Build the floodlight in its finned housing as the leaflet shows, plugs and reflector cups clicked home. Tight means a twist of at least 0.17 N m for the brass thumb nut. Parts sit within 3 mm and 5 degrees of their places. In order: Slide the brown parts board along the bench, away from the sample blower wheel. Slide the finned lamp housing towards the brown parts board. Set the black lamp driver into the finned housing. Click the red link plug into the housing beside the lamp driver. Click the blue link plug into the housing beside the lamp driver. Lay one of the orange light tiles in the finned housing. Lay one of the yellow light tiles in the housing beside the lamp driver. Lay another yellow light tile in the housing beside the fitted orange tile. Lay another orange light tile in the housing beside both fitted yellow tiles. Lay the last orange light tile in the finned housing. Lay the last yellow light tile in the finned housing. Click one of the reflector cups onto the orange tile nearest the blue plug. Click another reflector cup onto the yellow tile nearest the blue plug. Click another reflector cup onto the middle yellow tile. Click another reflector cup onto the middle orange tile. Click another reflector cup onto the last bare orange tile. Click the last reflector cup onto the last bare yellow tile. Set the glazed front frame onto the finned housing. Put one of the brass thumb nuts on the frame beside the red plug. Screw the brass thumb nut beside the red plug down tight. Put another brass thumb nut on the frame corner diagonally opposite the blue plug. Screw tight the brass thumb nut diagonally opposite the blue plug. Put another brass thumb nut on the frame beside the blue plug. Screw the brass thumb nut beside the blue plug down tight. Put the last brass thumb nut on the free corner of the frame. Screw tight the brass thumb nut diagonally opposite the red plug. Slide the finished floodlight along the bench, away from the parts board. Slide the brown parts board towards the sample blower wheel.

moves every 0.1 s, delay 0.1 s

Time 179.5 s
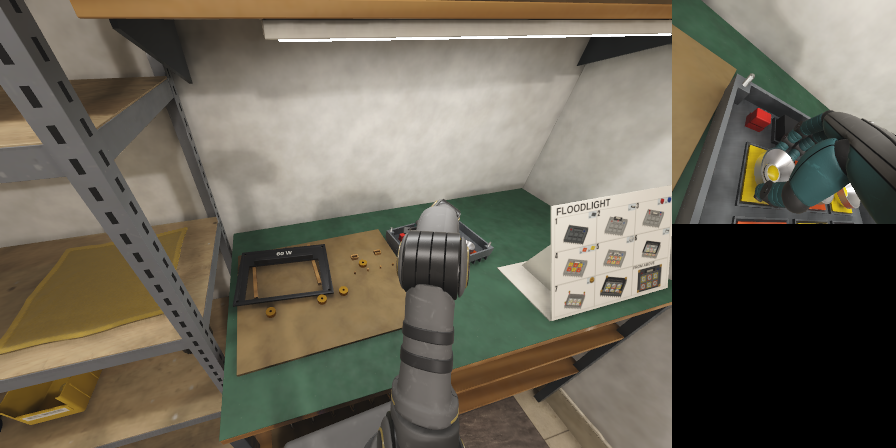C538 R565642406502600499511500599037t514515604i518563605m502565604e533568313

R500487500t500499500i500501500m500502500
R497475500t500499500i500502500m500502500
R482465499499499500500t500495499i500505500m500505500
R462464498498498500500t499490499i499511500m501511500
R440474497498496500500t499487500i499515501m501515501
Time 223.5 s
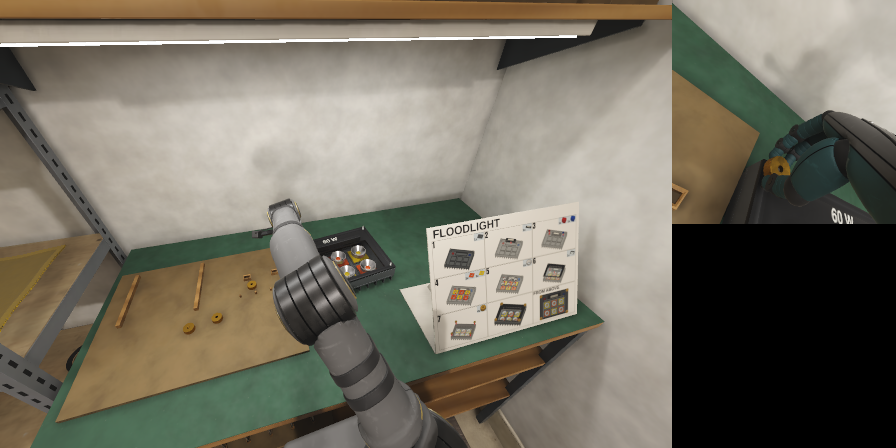C538 R464637398500600499497501600016t512524604i520552605m504555605e492570300

R503499501501539499500t506518494i498491497m500494498
R504499501501540499500t509527489i498486494m500490496
R505499501500540499500t511534483i498481491m500487495
R505498501500540499500t512536481i498480490m500486494
R505498501500541499500
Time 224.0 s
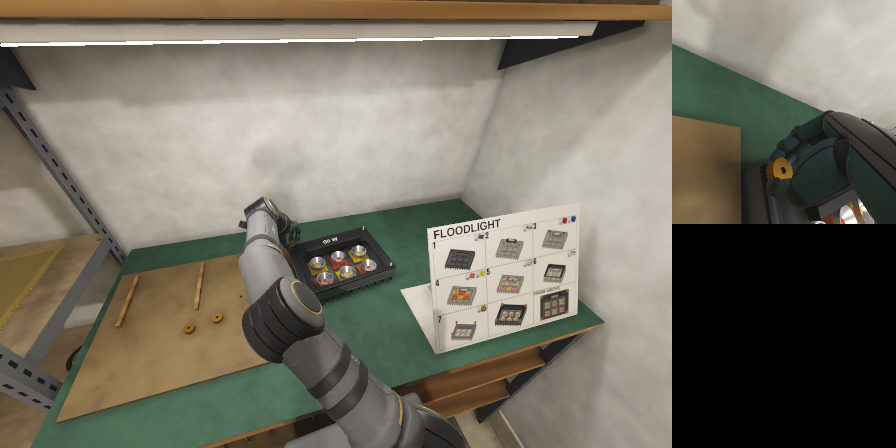C538 R464637398500600499545501589015t507525603i519550604m504556605e482581301

R505498500501534499500t515534482i496483492
R505499499501523499500t517532484i497485493m501487495
R505498499t518529487i495489495m501488496
R504498501500506500500t518523490i493492496m500492497
Rt518519493i494493496m500493498
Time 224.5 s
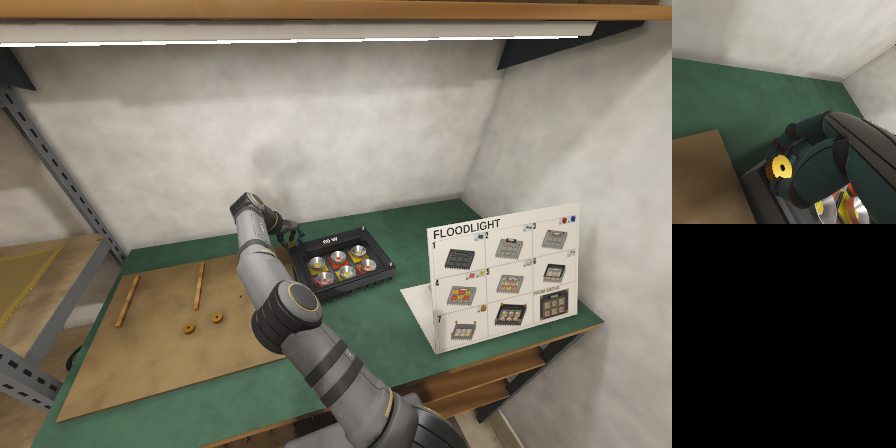C538 R464637398500600500575500566012t505527603i523547604m504556605e481592309

Rt517515495i496494497m500494498
Rt515514496i497495498m501493498
Rt503513495i498494497m501490496
Rt494512495i499492497m501493498
Rt494513494i499492496m501493497
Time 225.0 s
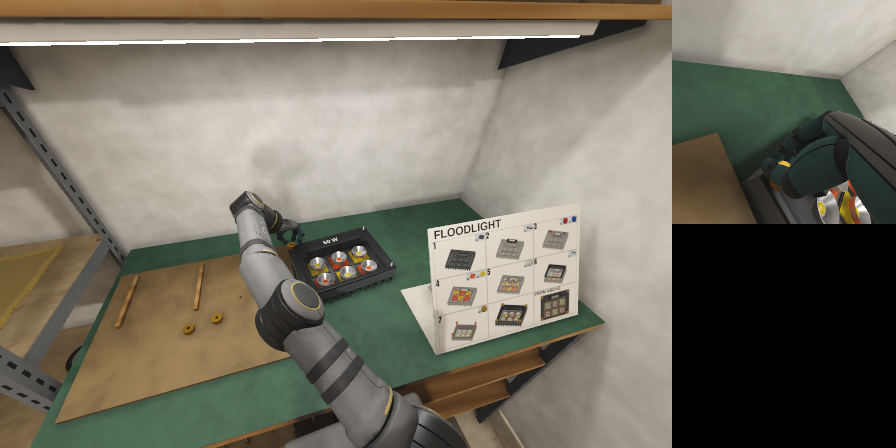C538 R464637399500600499577500564001t522536600i518546602m503554604e482593309

Rt495514494i499490496m501491497
hold
Rt495510497i499492498m500492498
Rt494505499i500494499m500494499
Rt494502500i500495499
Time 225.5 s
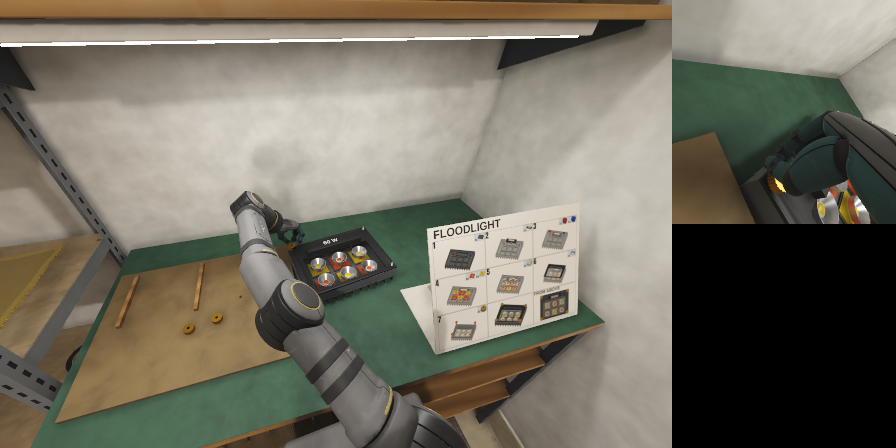C538 R465637399500600499577500564000t521539600i517545603m504552604e481593310

Rt493497501i500500499m500499499
Rt492484503i500512501m500508500
Rt492474503i500521501m500516500
Rt492471503i500521501m500516500
Rt491470502m500510500
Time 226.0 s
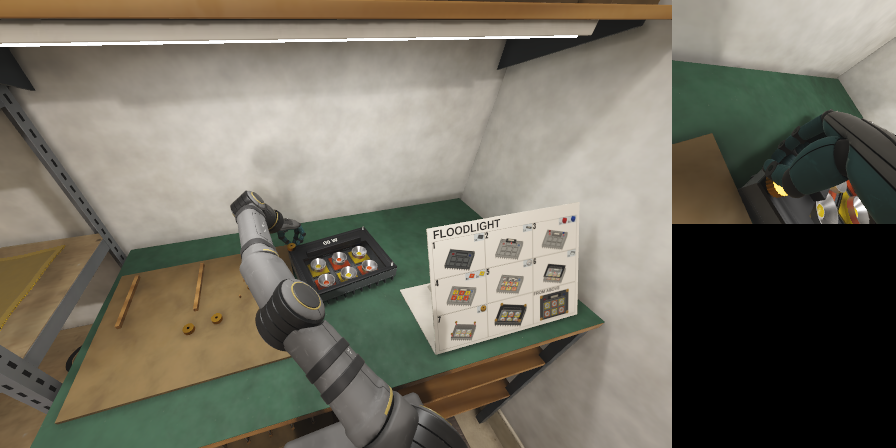C538 R465636399500600500577500563011t520534601i517556605m503559605e481593310

Rt495484500i500505500
Rt499496500
R501499500t501502500
R500490499t501504500
R499478498500499500500
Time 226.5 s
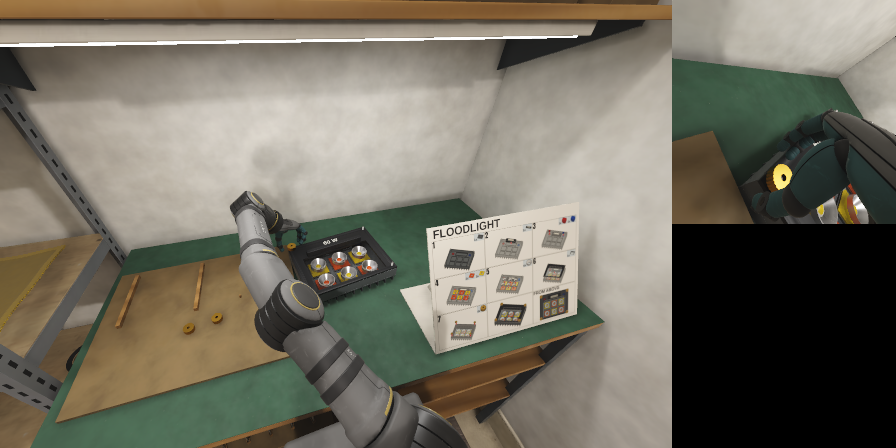C538 R465637398500600499577500563048t512508604i517569605m503568605e481593310

R488473487500492500500
R474475472500482500500
R462486458500473500500
R457496451500468500500
R457504451500466500500
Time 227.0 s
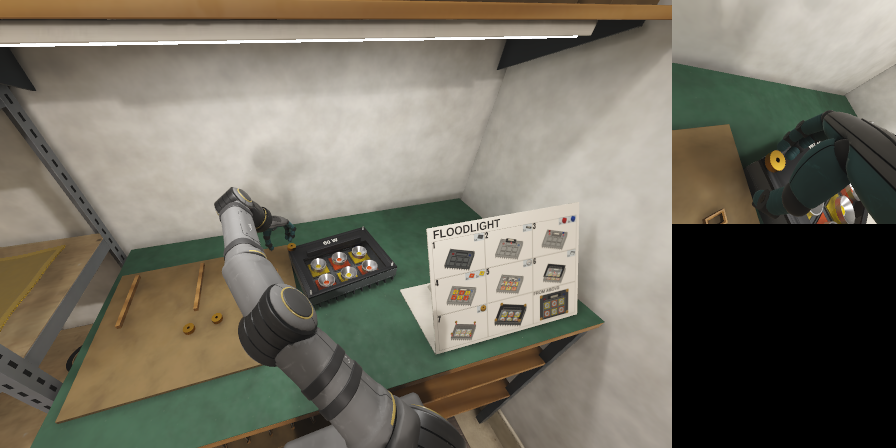C538 R456628390500600500564500577047t513509604i517569605m503568605e479585301

R458508453500464500500
R459509455500464500500
R460509456500463500500
R461508457499464501500
R462508457499464501500
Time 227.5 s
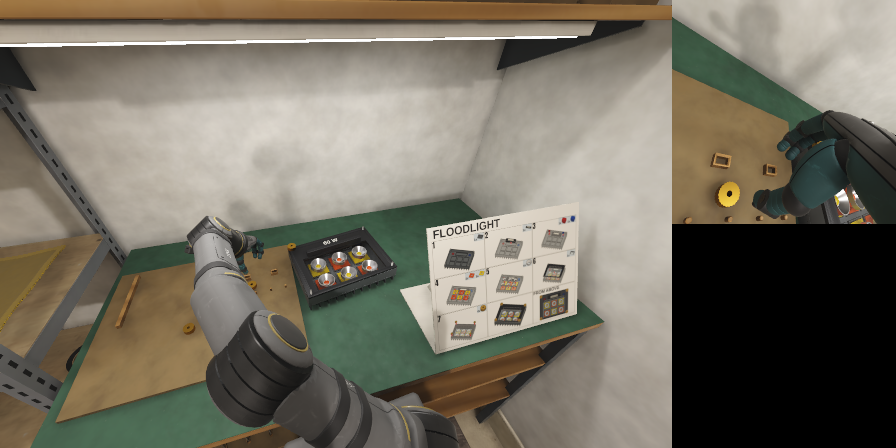C538 R440631372501600500521500598046t513509604i517569605m503568605e480573282

R462508458499464501500
R461508457500463500500
R459508456500463500500
R458508454500464501500
R456509452500465501500
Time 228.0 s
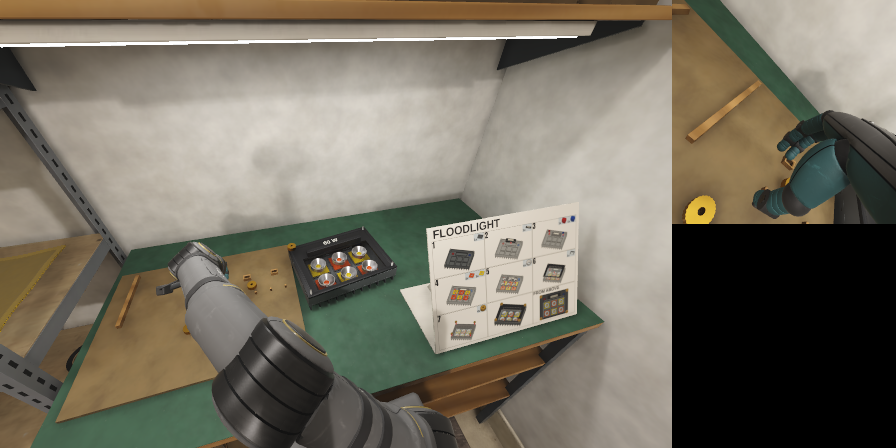C538 R424635355501600500471500596046t513509604i517569605m503568605e485566276

R455511451500466501500
R462516459500473501500
R473520470499480501500
R485517483
R493511492
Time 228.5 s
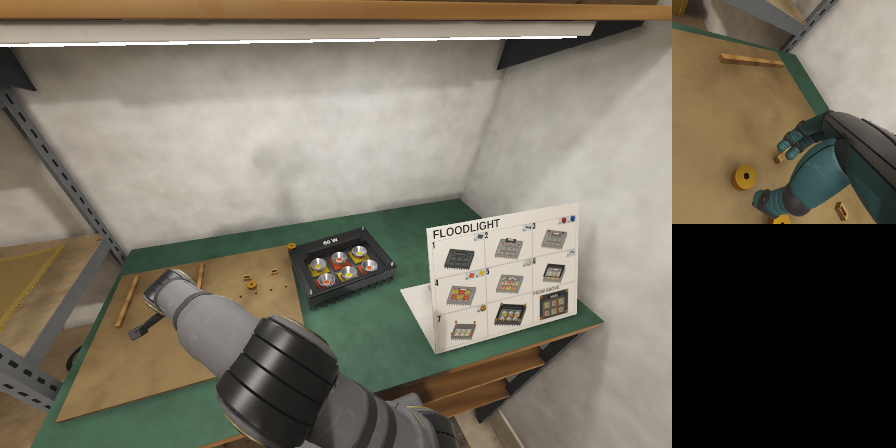C538 R409641339500600500438500578046t513509604i517569605m503568605e487565276

R498505497500498500500
hold
hold
hold
R502507499t500502500i500498500m500499500
R502515498t500505500i500495500m500495500
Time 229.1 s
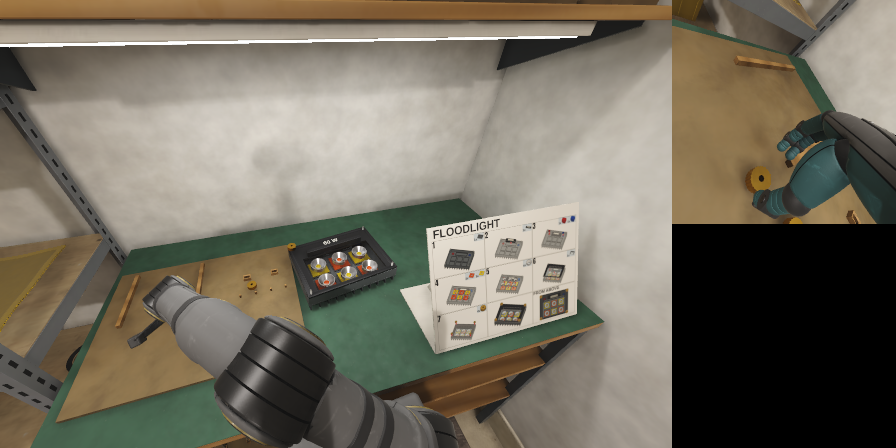C538 R408643337500600500435500576046t513509604i517569605m503568605e486566277

R502520498t500505500
R502520499t500505500i500495500m500495500
Rt500504500i500495500m500496500
R502507500t500504500i500495500m500496500
Ri500495500m500496500
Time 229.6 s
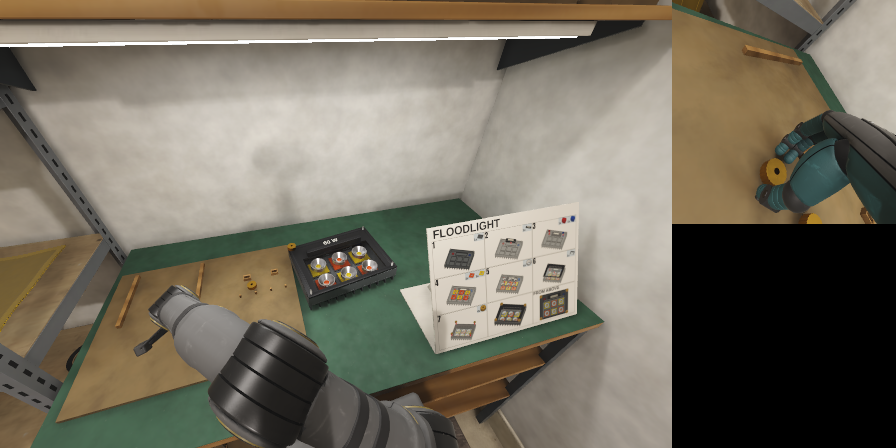C538 R408649337500600500435500576034t513515604i517562605m503562605e484568277

R501501500t500503500i500495500m500496500
Rt500503500i500495500m500496500
Rt500503500i500495500m500496500
Rt500503500i500495500m500496500
R501497501t500503500i500495500m500496500
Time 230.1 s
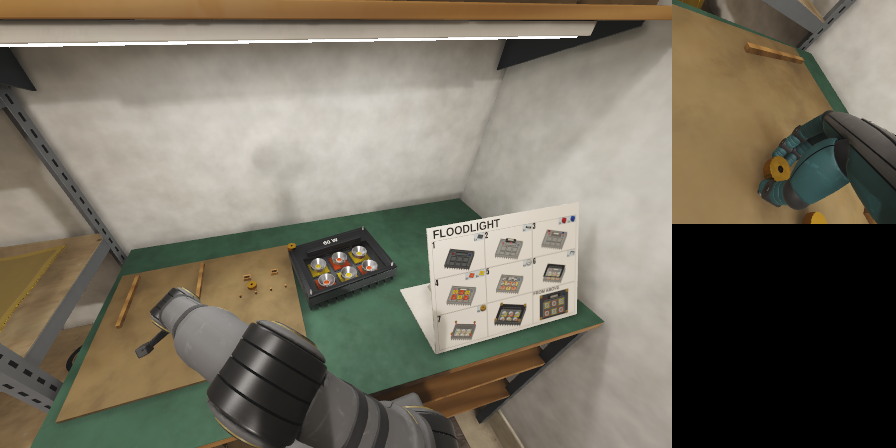C538 R408650336500600500435500576023t513520604i517555605m503556605e484568277

R501487501t500499500i501500500m500496500
R501474503500499500500m500495500e508494497
R505460512500496500500m500497500
R510451525500492500500t500506499i499495499m500500499
R517453545500488500500t500511498i499492498m500500499
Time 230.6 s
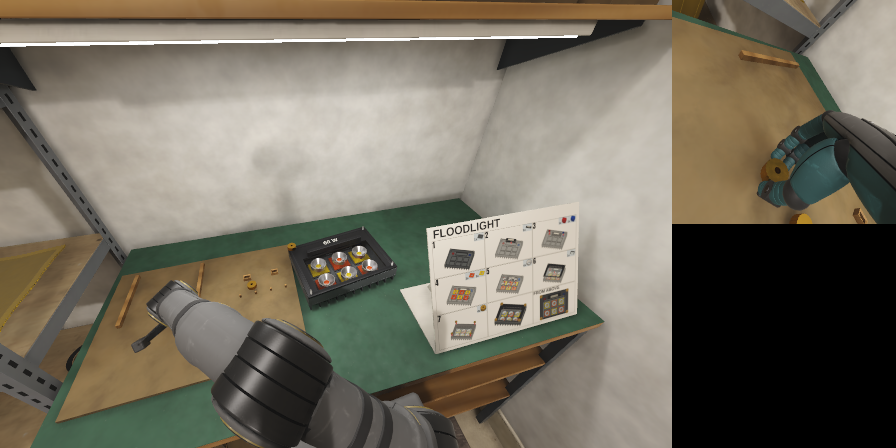C538 R409644337500600500434500575022t513518604i518553606m503551606e486566277

R523462561500485500500t501513498i499491498m500498499
R528473573500482500500
R531481580500480501500m501496499
R534486582500479501500
R538488581500478501500i500492497
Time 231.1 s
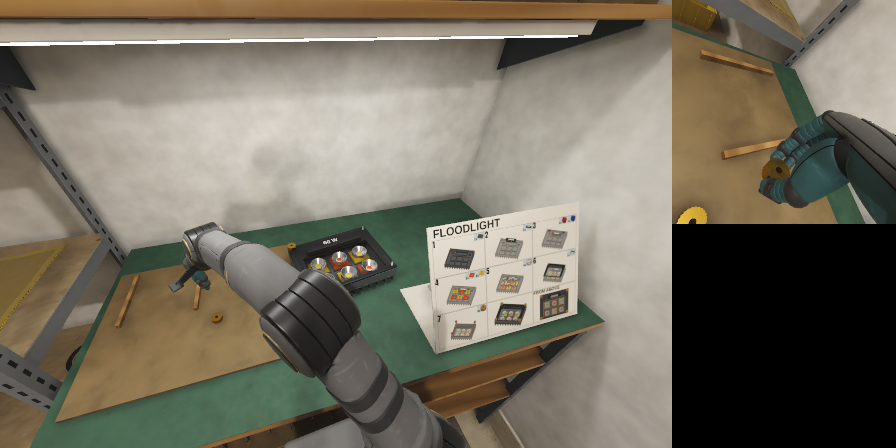C538 R416630359501600500421501561018t513521604i518551606m503552605e493565292

R548490572500477501500
R560491559500477501500
R571492533500477501500
R577493505500477501500
R577495478500477501500
